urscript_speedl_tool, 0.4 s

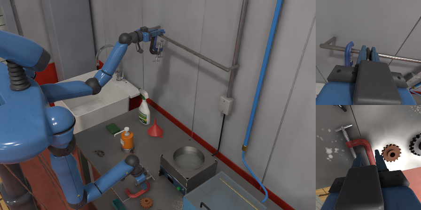R -70 1369 1145, 23 96 14, 50 1 -87, 38. L 4 699 1735, 80 3 60, 60 -1 -80, 16. Camera 1437, 1 58 81, 100 -1 0

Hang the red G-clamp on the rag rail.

speedl(in_tool([-0.003, 0.002, 0.008, -0.01, -0.01, -0.01]), a=5) # right
rq_move(151) # right
speedl(in_tool([0.000, -0.001, 0.026, 0.02, 0.01, 0.02]), a=5) # left
rq_move(255) # left
